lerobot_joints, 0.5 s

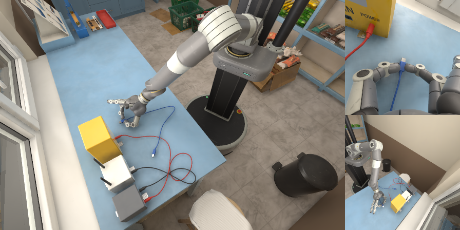R joints 0 60 -36 112 -9 -38 127, 630 -372 773, 59 -44 -68, -35 -90 27, 9, tips 0 -18 158, 30 124 157, 0 15 161, -30 125 157. Torso joints 730. Camera 896 117 1561, -46 -29 -84, -53 85 0
{"j1.pos": 0.3, "j2.pos": 60.1, "j3.pos": -36.4, "j4.pos": 111.8, "j5.pos": -8.8, "j6.pos": -38.5, "j7.pos": 127.0, "grip.pos": 6, "thumb_x.pos": 0.0, "thumb_y.pos": -17.6, "thumb_z.pos": 158.4, "index_x.pos": 30.3, "index_y.pos": 124.3, "index_z.pos": 157.1, "middle_x.pos": 0.0, "middle_y.pos": 14.7, "middle_z.pos": 160.5, "ring_x.pos": -30.3, "ring_y.pos": 124.6, "ring_z.pos": 156.6, "t1.pos": 729.8}

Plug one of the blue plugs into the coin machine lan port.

{"j1.pos": 2.4, "j2.pos": 59.6, "j3.pos": -35.1, "j4.pos": 111.5, "j5.pos": -10.4, "j6.pos": -39.3, "j7.pos": 128.1, "grip.pos": 6, "thumb_x.pos": 0.0, "thumb_y.pos": -17.4, "thumb_z.pos": 158.3, "index_x.pos": 30.3, "index_y.pos": 123.9, "index_z.pos": 157.2, "middle_x.pos": 0.0, "middle_y.pos": 15.2, "middle_z.pos": 160.4, "ring_x.pos": -30.3, "ring_y.pos": 124.7, "ring_z.pos": 156.6, "t1.pos": 729.8}
